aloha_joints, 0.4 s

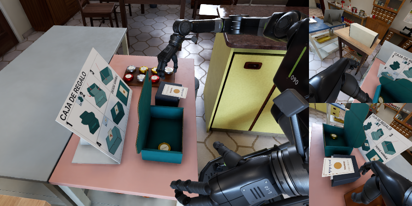R joints 24 68 -21 100 90 -63 -18, 441 -357 113, -7 12 -99, 82 57 1, 65, tips 15 7 124, 24 87 125, 7 87 125, -10 40 66, -21 39 60. L joints 49 63 -17 131 65 -90 107, 439 247 337, 33 -65 -68, -76 -61 21, 96, tips 15 12 123, 21 -106 124, 4 -106 125, -13 -107 122, -28 -104 102. Torso joints 307. Base. Camera 523 415 687, -1 -70 -71, -100 3 -2
[0.854, 1.094, -0.290, 2.286, 1.140, -1.573, 1.859, 1.00, 0.015, 0.012, 0.123, 0.021, -0.106, 0.124, 0.004, -0.106, 0.125, -0.013, -0.107, 0.122, -0.028, -0.104, 0.102, 0.422, 1.191, -0.365, 1.751, 1.567, -1.099, -0.322, 0.68, 0.015, 0.007, 0.124, 0.024, 0.087, 0.125, 0.007, 0.087, 0.125, -0.010, 0.040, 0.066, -0.021, 0.039, 0.060, 0.307, 0.000, 0.000, 0.000]

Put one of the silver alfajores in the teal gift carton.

[0.855, 1.094, -0.290, 2.286, 1.139, -1.574, 1.859, 1.00, 0.015, 0.012, 0.123, 0.021, -0.106, 0.124, 0.004, -0.106, 0.125, -0.013, -0.107, 0.122, -0.028, -0.104, 0.102, 0.412, 1.218, -0.294, 1.441, 1.777, -1.242, -0.771, 0.68, 0.016, 0.007, 0.124, 0.024, 0.087, 0.125, 0.006, 0.087, 0.125, -0.010, 0.040, 0.066, -0.021, 0.039, 0.060, 0.307, 0.000, 0.000, 0.000]
